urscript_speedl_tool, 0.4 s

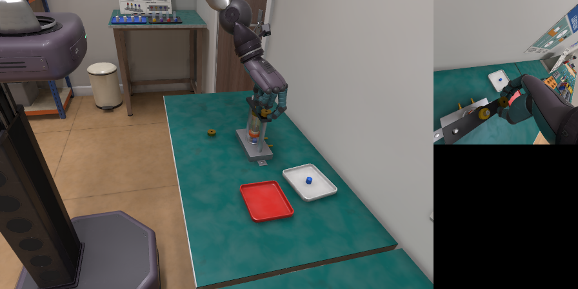R 143 335 609, -1 100 0, 77 1 -64, 22, tips 16 27 124, 24 64 126, 6 63 124, -10 43 56, -22 42 51. Base. Camera 485, 3 59 81, 100 -5 0

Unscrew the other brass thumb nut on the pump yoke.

speedl(in_tool([0.002, -0.001, 0.001, -0.01, 0.01, -0.02]), a=5)
rq_move(168)
set_thumb([-0.001, -0.011, 0.000])
set_index([0.000, 0.016, 0.000])
set_middle([-0.001, 0.012, 0.002])
set_ring([0.001, -0.003, 0.013])
set_little([-0.001, -0.002, 0.010])
set_base([0.000, 0.000, 0.000])
